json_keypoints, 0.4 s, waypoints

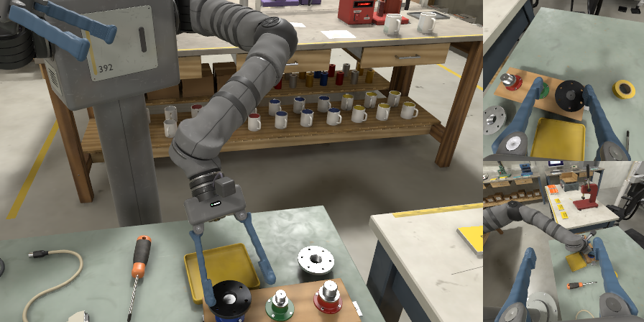R 401 -147 1277, 57 69 -44, 80 -59 10, 124. L 712 -83 932, 69 -13 -71, -31 -94 -13, 88. Camera 1068 -340 1460, -68 50 -54, 59 81 0
{"right": {"points": [332.5, -229.8, 1330.3, 343.5, -104.2, 1269.6, 458.4, -189.7, 1284.4]}, "left": {"points": [628.7, -67.1, 1016.7, 695.0, -133.7, 924.5, 728.6, -31.6, 938.6]}}

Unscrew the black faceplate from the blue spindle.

{"right": {"points": [332.7, -229.9, 1330.2, 343.7, -104.3, 1269.5, 458.7, -189.8, 1284.3]}, "left": {"points": [659.8, -56.3, 1013.6, 725.9, -122.2, 920.8, 759.5, -20.1, 935.6]}}
